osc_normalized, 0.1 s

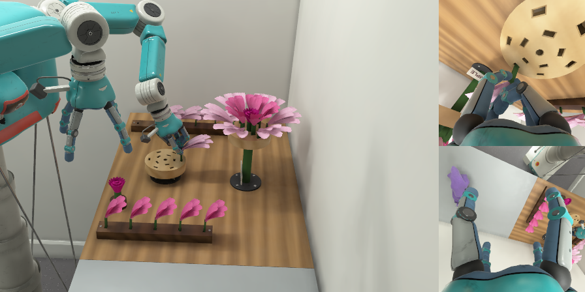R 512 -152 447, 0 0 -100, 0 100 0, 126, tips 0 -73 123, 72 0 123, 0 72 123, -72 0 123. L 399 379 99, 36 18 -91, -83 -39 -41, 0, tips 0 -23 80, 8 0 123, 0 6 96, -9 0 123. Base. Camera 1065 -817 946, -35 78 -52, 90 43 4

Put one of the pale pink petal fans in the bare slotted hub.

[0.000, 0.000, 0.000, 0.000, 0.000, 0.000, -1.00, 0.000, 0.000, 0.000, 0.000, 0.000, 0.000, 0.000, 0.000, 0.000, 0.000, 0.000, 0.000, -0.001, -0.003, -0.018, 0.000, 0.000, 0.000, 1.00, 0.000, 0.000, 0.000, 0.000, 0.000, 0.000, 0.000, 0.000, 0.000, 0.000, 0.000, 0.000, 0.000, 0.000, 0.000]
